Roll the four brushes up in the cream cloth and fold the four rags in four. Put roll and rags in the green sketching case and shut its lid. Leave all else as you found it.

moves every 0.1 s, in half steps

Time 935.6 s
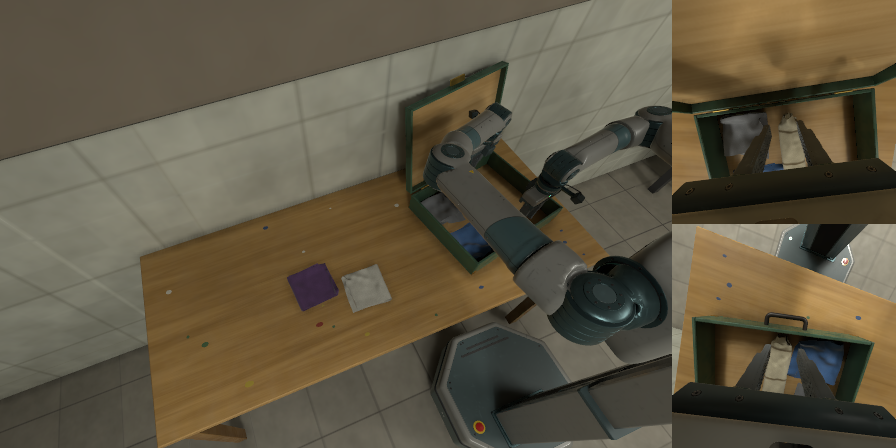C558 R651753412500600500414500448049e728686446 L616753470494599509585500552048e567669399

R500480496
R499492497
hold
hold
hold
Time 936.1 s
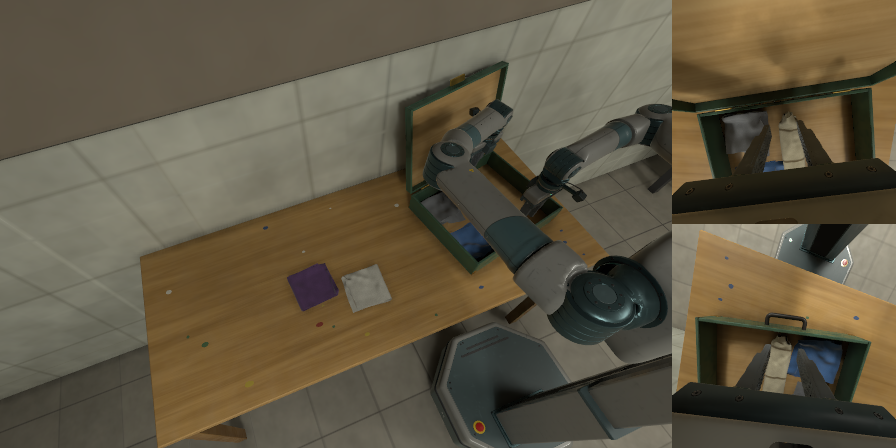C558 R651751412500600500414500448049e728684446 L616751470494599509585500552048e567668399

R499494497501492503500 L495494484501494498500
R497488496501482503500 L491488470499486497500
R496482495500470504500 L488482452500474496500
R494478494500462504500 L483478440498468495500
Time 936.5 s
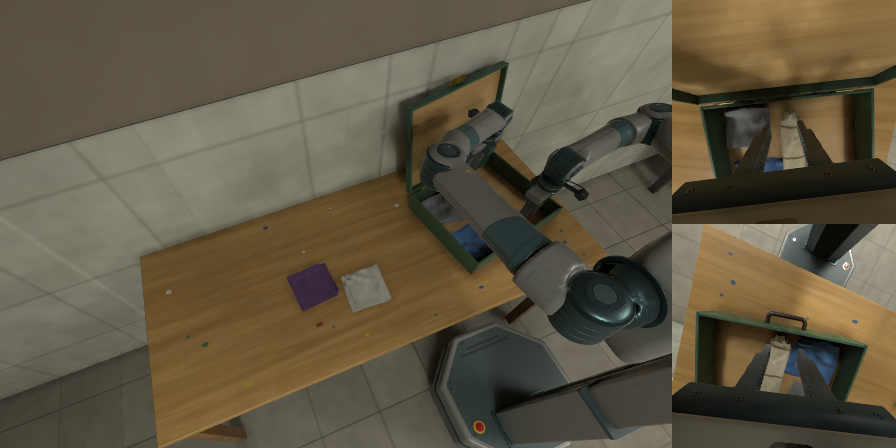C558 R650750412499600500419499441049e728683446 L615750466495599508582499558048e563667397

R492478493499458506500 L482476433498464495500
R492476493499456506497 L481474430497462494500
R494476494501454507500 L482474429497460494500e453486474
R494476494501454507500 L482476429496460495500
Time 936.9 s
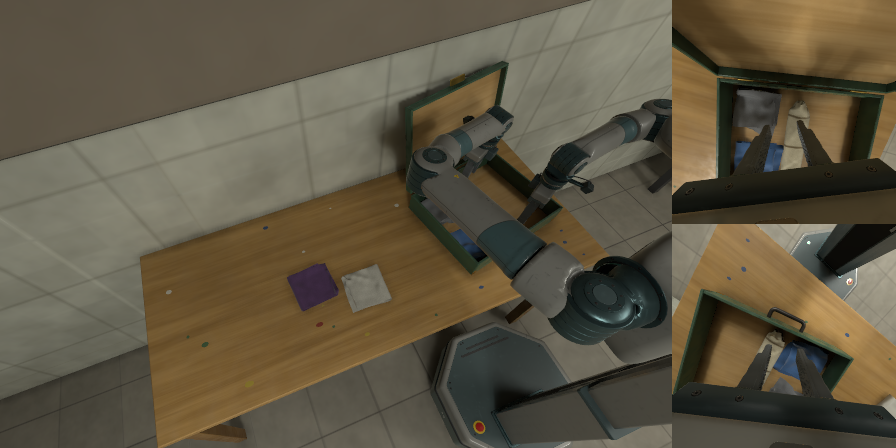C558 R649746411495600499436496423046e729680447 L612746456497600507568497574048e554665392

R492476493501454507500 L482476429497460496500
R490476497499456506500 L484478430496460495497
R484480505501456507500 L487480436496460495497
R477486513501458507500 L490486440496458495500
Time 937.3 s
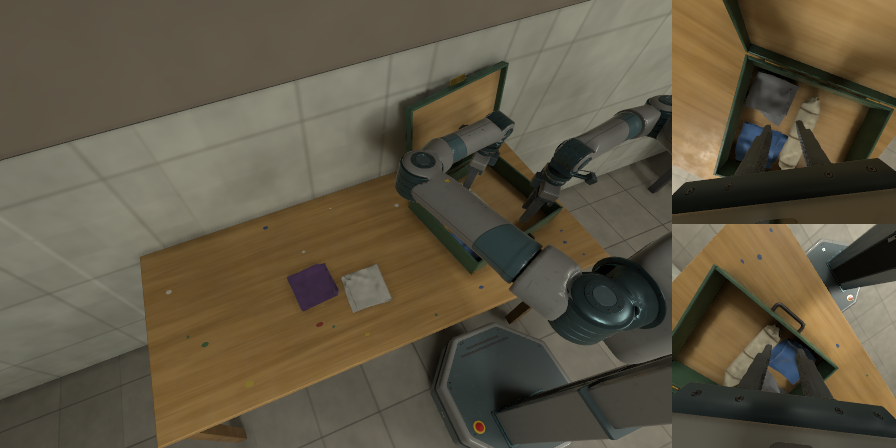C558 R648743411492600497458494409046e730678447 L609743444498600505549497587045e546663387

R471490520501458507500e495484502 L494490444495456497500
R469492524501460507500 L495492447495454497500
R468492526501460507500 L497490448495454497500
R469492524502460508500 L497492448495454497500
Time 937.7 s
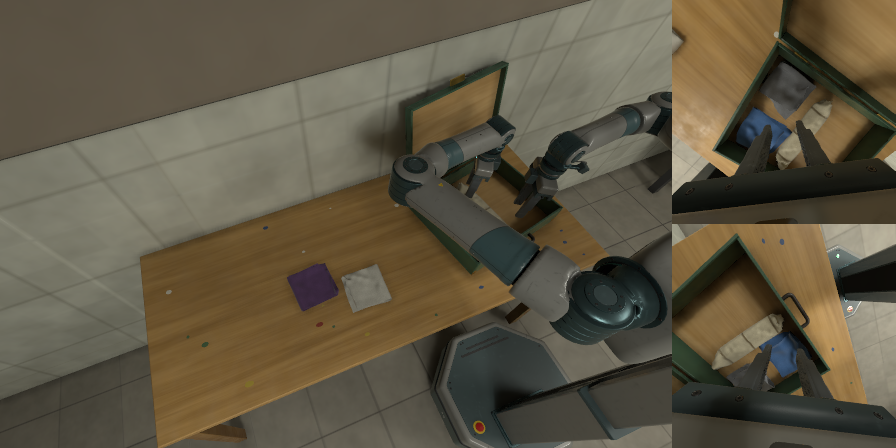C558 R643742415489599495481493402046e730675448 L608742436499600502525498597045e542663384

R467490523501460510500 L498490446495456497500
R466490525501460510500 L498492446493456496500
R468490526502460508500 L497492448493454496500
R468492526502458508500 L497492448494454499500
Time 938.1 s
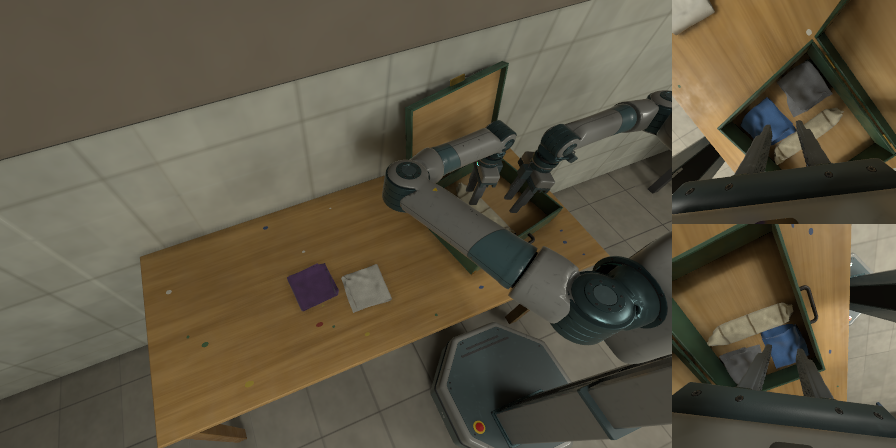C558 R637740419485599492505493400046e728675448 L608740427501600499499501600045e538664380

R468492526502458508500 L497492448494454499500
R469492524501460507500 L498490449495456497500
R473492520501466507500 L500492454495460497500e479500480
R478492515501472507500 L500494463495468497500e484498484
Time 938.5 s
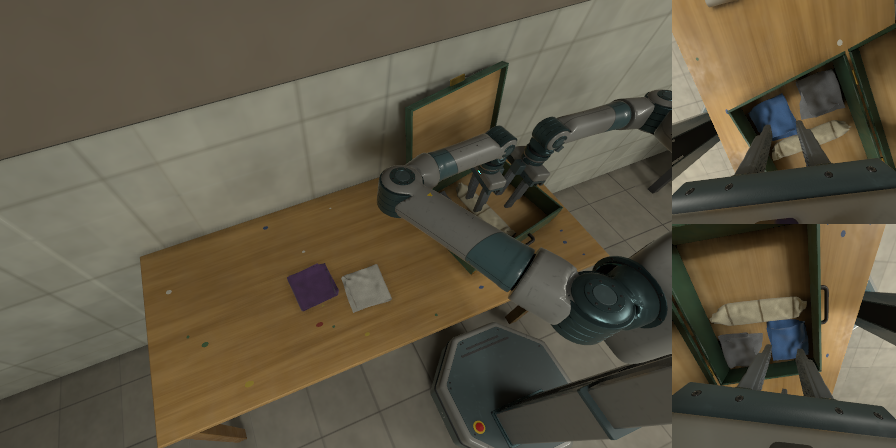C558 R632739424484598489528494404046e726674448 L607739419503600497474504596045e534664377

R486494508502482505500 L500496475496480498500
R495498504
hold
hold
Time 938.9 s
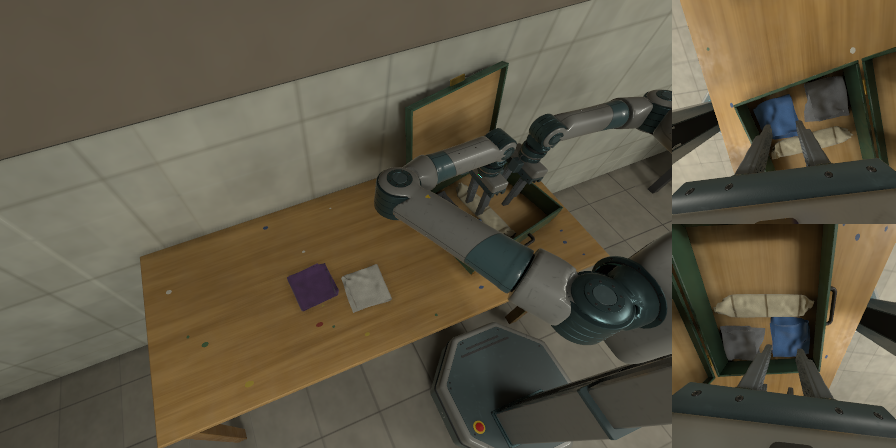C558 R630739425482598488535495407046e725674448 L607739417504600496465505594045e533663375

R501498498
hold
hold
hold
L503498499
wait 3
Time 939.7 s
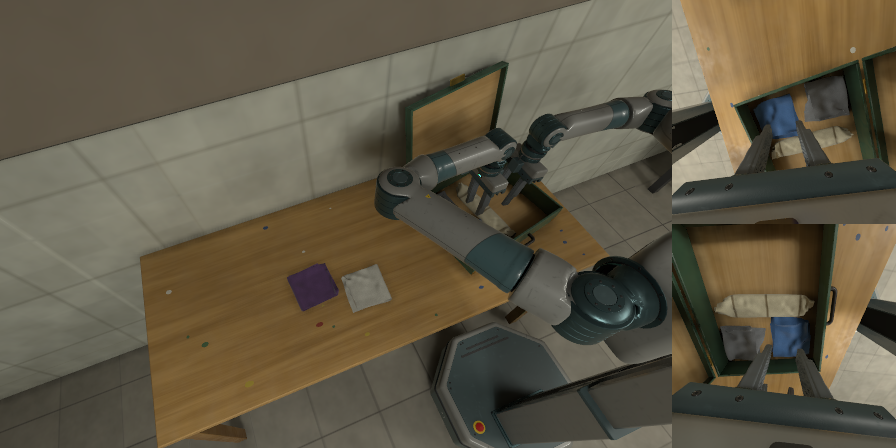C558 R630739425482598488535495407046e725674448 L607739417504600495465506594045e533663375

hold
B500505500
B500513500
L499498497 B499522500
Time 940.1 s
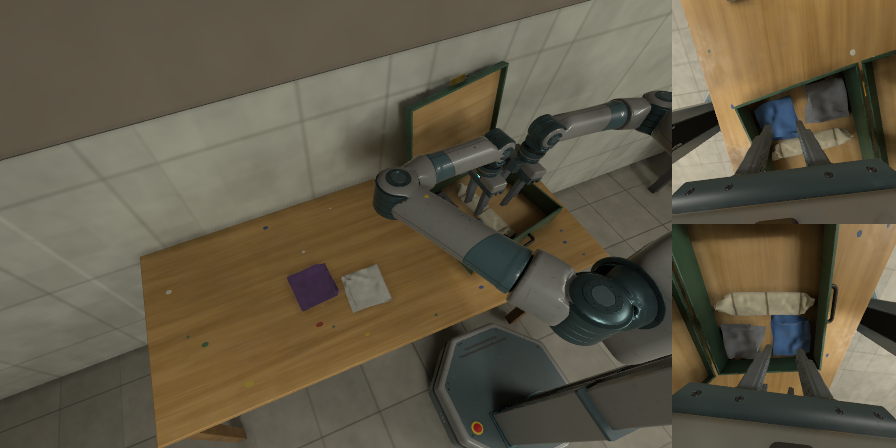C558 R627739424482598488535495407046e723674447 L605739416503600495465506594045e531663375

B499531500
L494498494 B499540500
B499548501
B499554501
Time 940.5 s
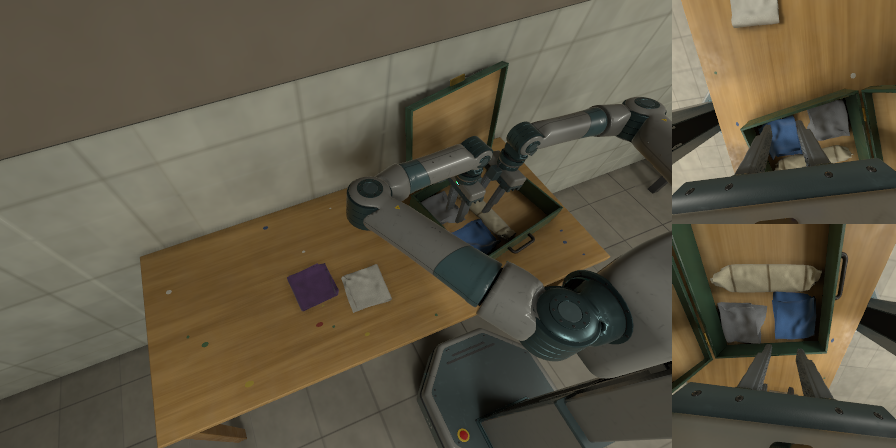C558 R609739417482598488536495407046e707674441 L587739409504600495465506594045e515663368

B499559500
B498563500
B498566501
B498569501
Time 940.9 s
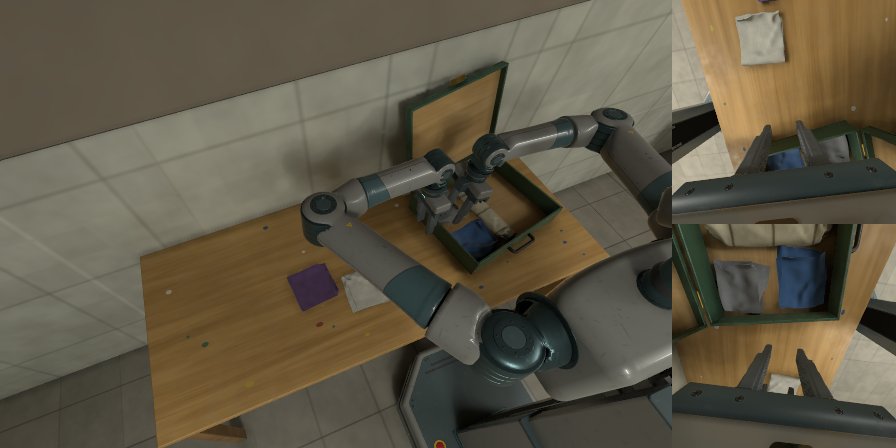C558 R583739407482598488536495407046e682674432 L561739399504600495465506594045e490663359

B498570501
B498569500
B498566500
B498563501
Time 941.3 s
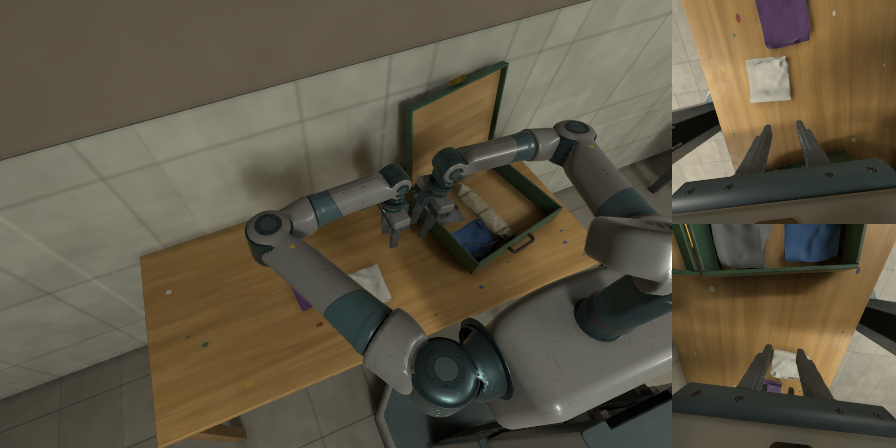C558 R555739396482598488536495407046e654674421 L532739388504600496465506594045e462663347

B499559501
B499554500
B499547500
B499539500
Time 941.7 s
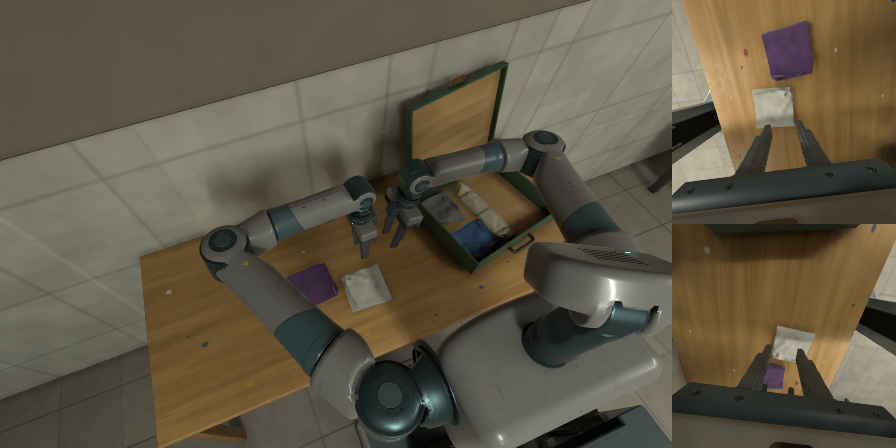C558 R533739388483598488536495407046e631674412 L511739379504600496465506593045e439663339

B499531500
B499523500
B500513501
hold
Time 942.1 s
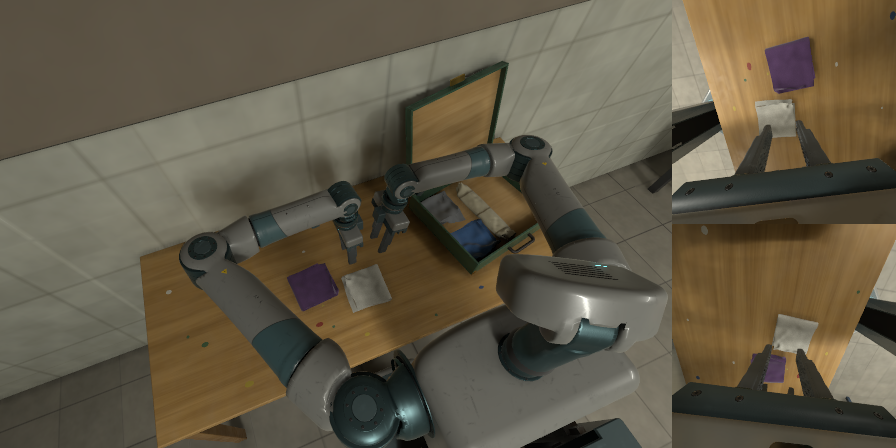C558 R525739385483598488536495407046e622674408 L503739376504600496465505593045e430663335

hold
hold
hold
hold
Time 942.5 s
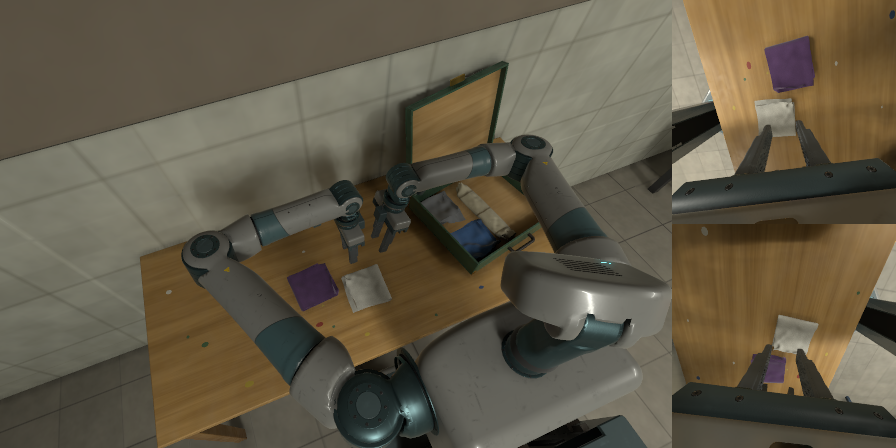C558 R526739385482598488536495407046e622674409 L504739377504600495465506593045e430663335

hold
hold
hold
R503516499 L503516499
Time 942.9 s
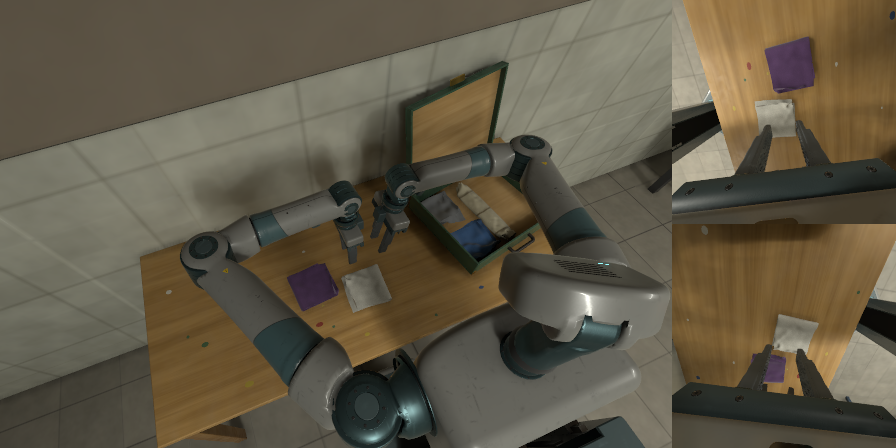C558 R526739385482598488536495407046e621674409 L504739376504600496465506593045e429663335

R500538500 L504538502
R499566502 L503566504
R496584503497500501497 L503584506499500502500
R498598504 L503596506
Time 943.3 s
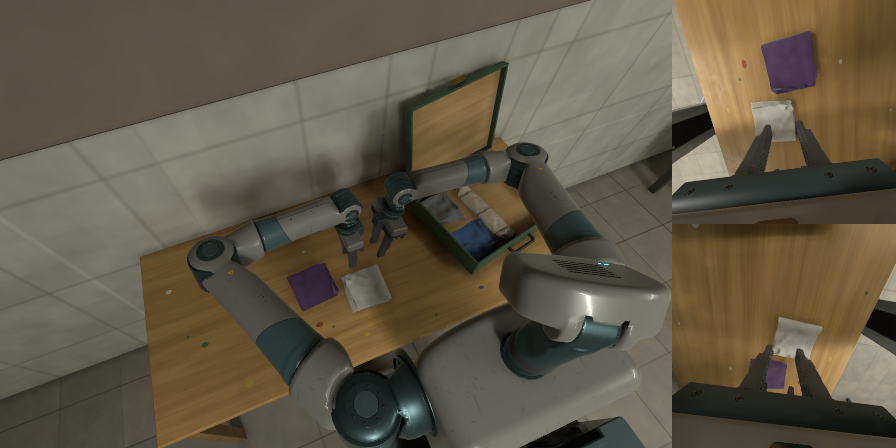C558 R526750386482598487536494407043e621680408 L504750377503600495465506593045e431669335

R498602504 L505602507
R498602504499502502500 L503604506500500500500
R499600502 L503600506500502500500e519558503
R499588502499500502500 L504586505e519546506
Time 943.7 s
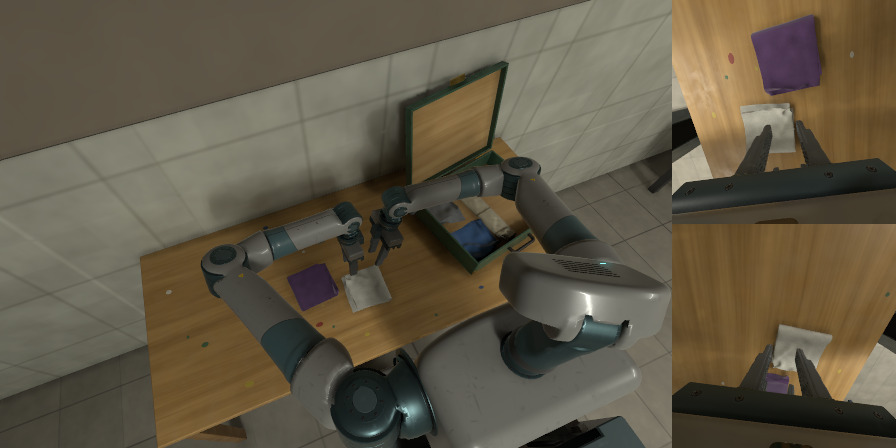C558 R525767386482597486535493407043e621690405 L504767379503600494465507593045e434679336

R499570502499500502500 L503570504500500500500
R499544502 L502544501
hold
hold
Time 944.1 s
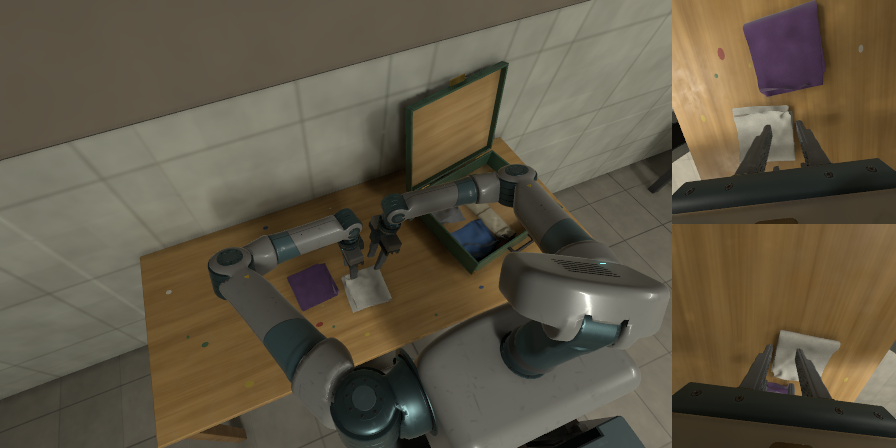C558 R525774387481597485536493407043e621695403 L505774379503600494465507593045e435684337

hold
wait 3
R503498499
hold
hold
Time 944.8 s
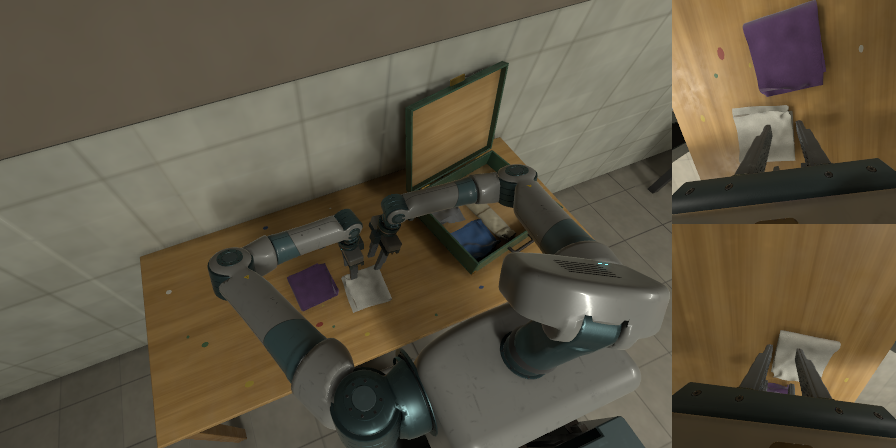C558 R525774387481597486535493407043e621696403 L505774379503600494465507593045e435684336

hold
R502510496 L503510499500502500500
R504522497501502503500e502508496 L504524500
R504538497 L506540501502502501500
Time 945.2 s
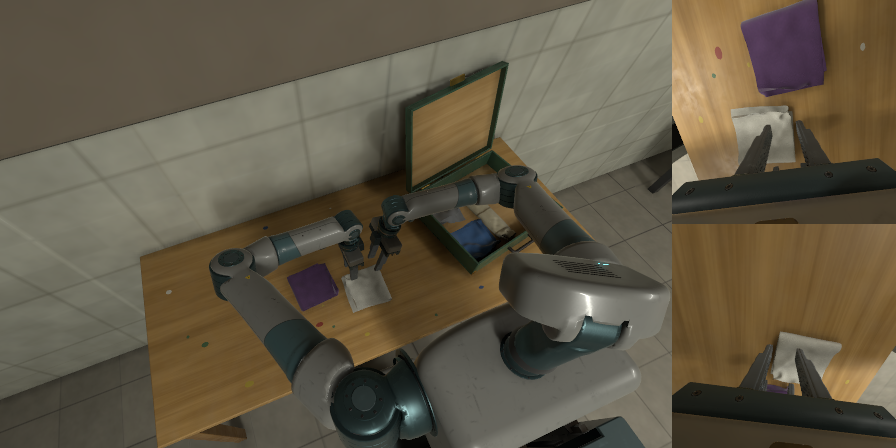C558 R525777387481597486535493407043e621696403 L505777380503600494466507594045e436685337

R505546498503504504500 L506550501504502502500
R505548498 L506550501
R504542497501502503500 L503544499502502501500
R502534496 L503534499
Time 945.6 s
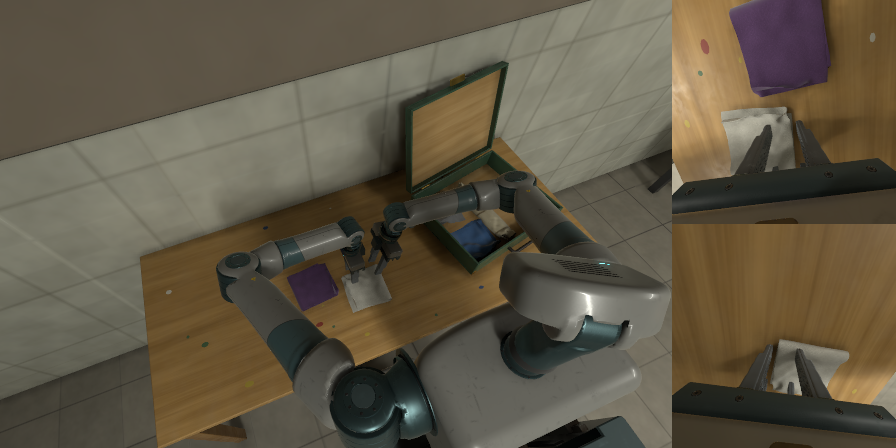C558 R526784387479597487534494406043e623700401 L506785380503600495467506594045e438690337

R501528498502500501497 L501528498500502500496
R502520496500500500500 L502520496
R503514495500500500496 L503512495500500500495
R504506493 L504506493
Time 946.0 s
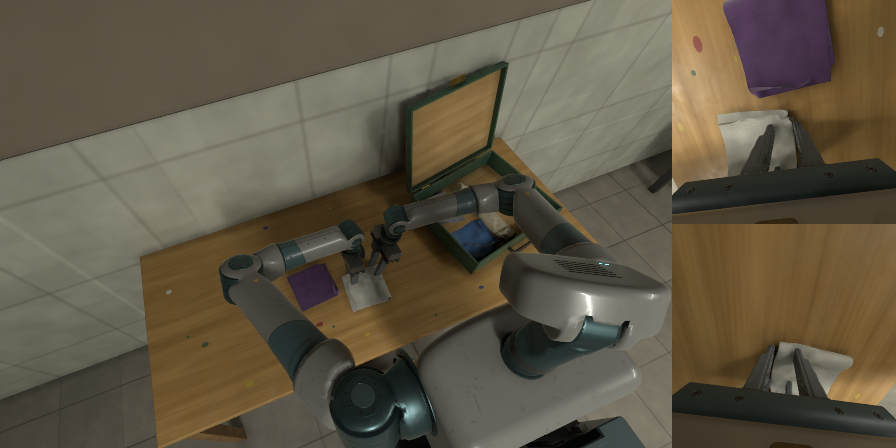C558 R526787386479597486534494406036e623702400 L506788380503600495467506594036e439692337

R504506493498500499495 L502502492500500500495
R505506491 L503502490498500499500
R504506493498500499495 L503502490498500499495
R503504490498500499500 L503502490496500498500
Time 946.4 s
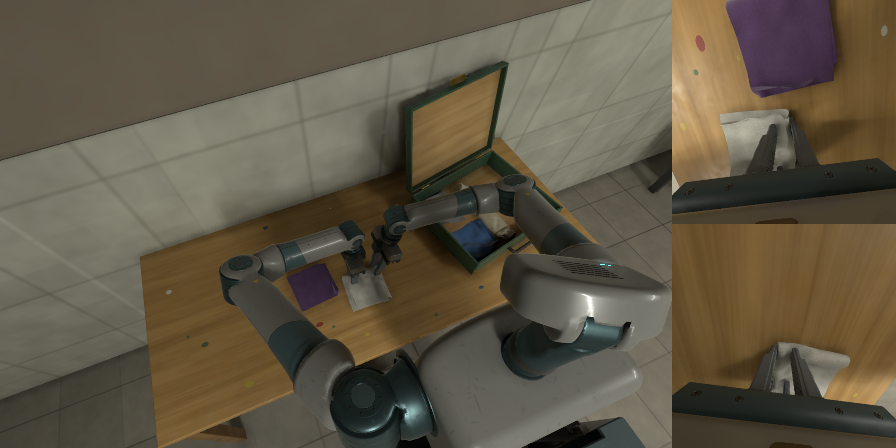C558 R526787385479597485534493406026e623703400 L506788379503600494467507594027e439693336

R503504490498500499495 L504502489496500498495
R505504487496500498500 L503502486496500500500
R505506487496500498495 L503502486494500499495
R505506487495498497500 L503502486
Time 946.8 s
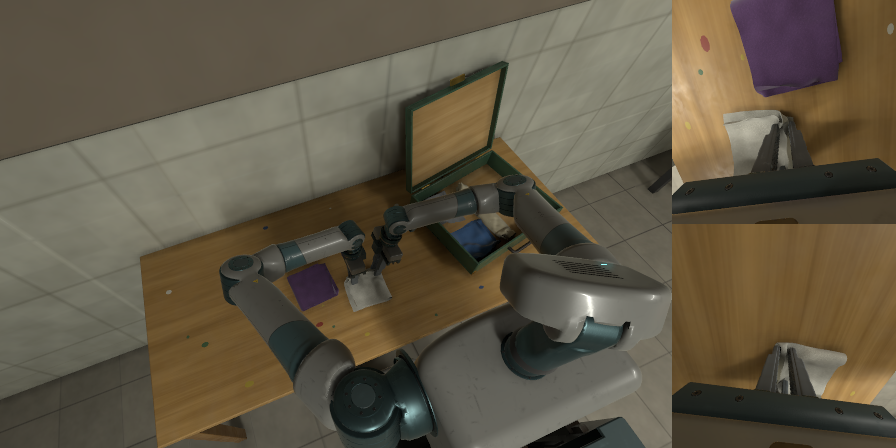C558 R527787384480597483534491406017e623703400 L507788377503600491467509594018e439693336

R504506489495498497495 L504502489495500497495
R506504489 L504502489495500497500
R505504491496500498496 L503504490495500497496
R505504491 L503504490
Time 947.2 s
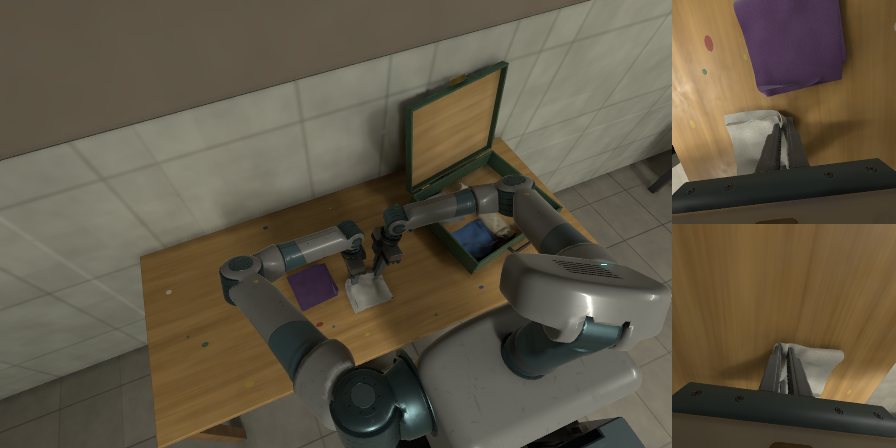C558 R527787383481596481534488407011e622703400 L507788376505599489467512594011e439693336

L502504492497500501497
R504506493498500499500 L502504492
R503506495498500499497
L501504494498500499500
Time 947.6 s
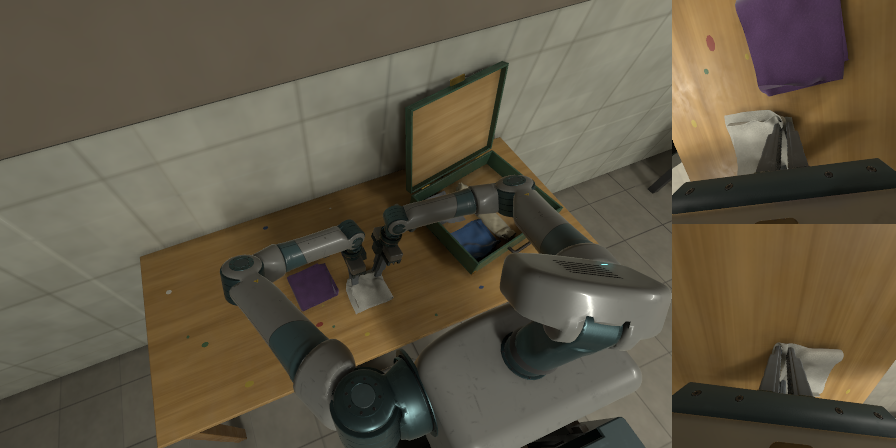C558 R527787383481596480534488407011e622703400 L507788376504599489467512594010e439693337

R503504495498500499497 L500504496498500499497
hold
L500504496
R502506496500500500500
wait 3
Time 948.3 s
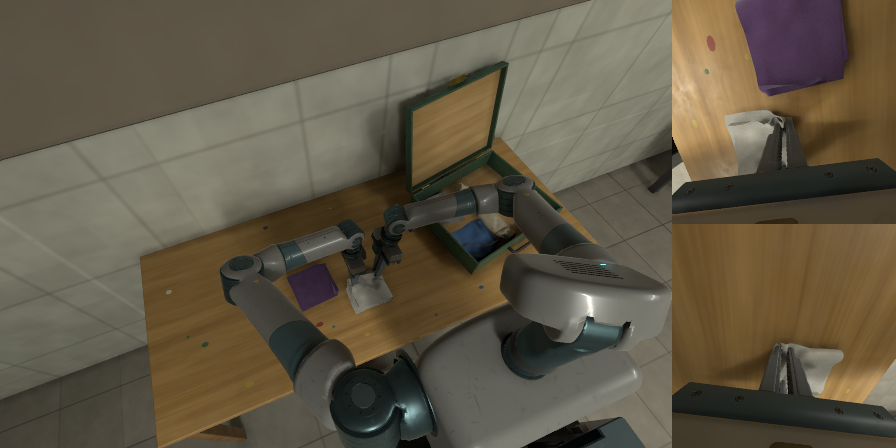C558 R527787382481596480534487407011e622703400 L507788376505599488467513594008e439693336

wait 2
R502500496501500498500 L501498494
R503494495 L501492494503500499500
R503486495504500497500 L501484494504500497497
R504478493506500497497 L502476492506500497500
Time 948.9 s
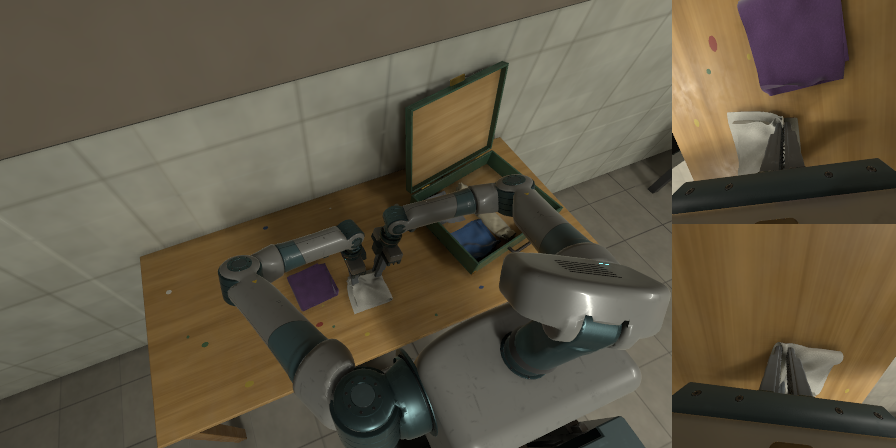C558 R527786382482597481534488407011e622703400 L508786375506599489468512594004e438693336

R505468491510500494500 L503466490509498496500
R504460489513500493500 L502460488513498493500
R506454485516500493500 L503452486516498493497e464476474
R506452485518500492500 L504450484518500492500e462476470
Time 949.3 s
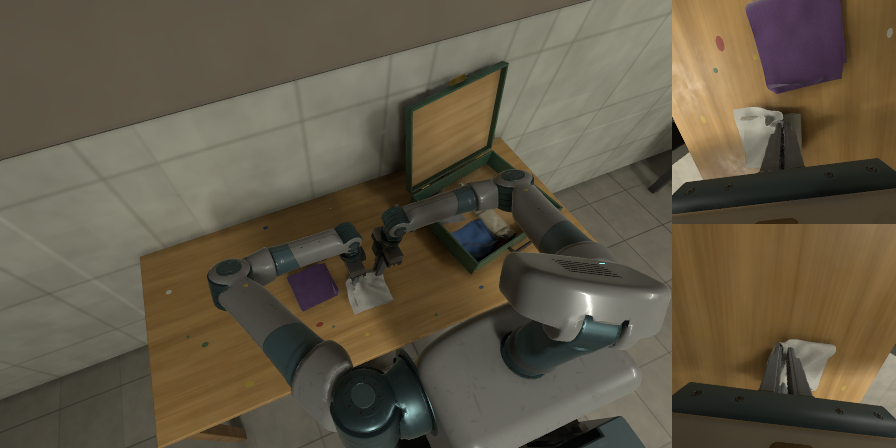C558 R528780380485598488534494406010e621699402 L508780374509600497467506594003e434690332

R506456485517502493500 L506454485518500492500e465478472
R507464488515502494500 L505464487514500492504
L503476490
R503488495 L501488494504500497500
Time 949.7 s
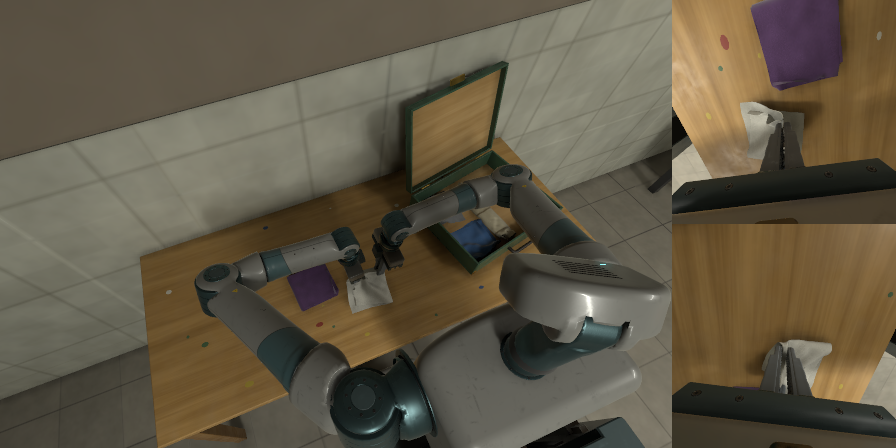C558 R528775379488599496533500405010e618695403 L509774372513599504467500594003e429687328

hold
L501498498
hold
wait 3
R502506501499500502500 L500506500499500502500
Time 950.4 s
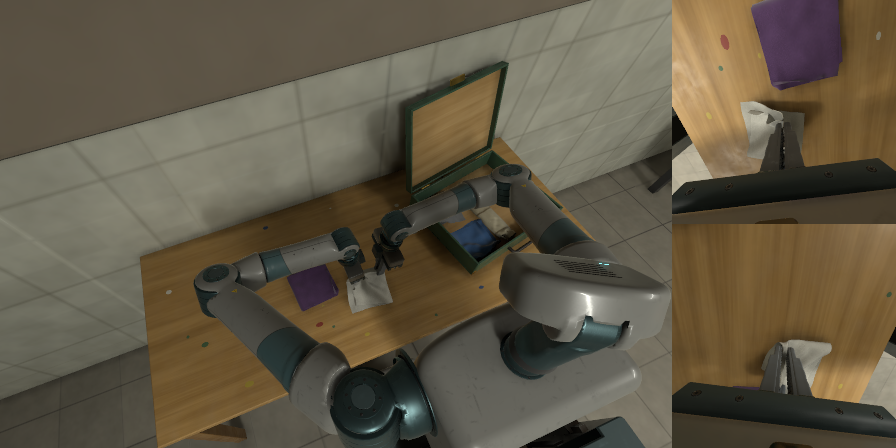C558 R528774379488599496533500405010e617695403 L509774372513599504467500594003e428687328

R501512503495500504500 L498514504498500504500
R502520505493498508500 L499524506494500506500
R500526509492500510500 L497530510492500507500
R500530509492500511500 L497532510493500508500
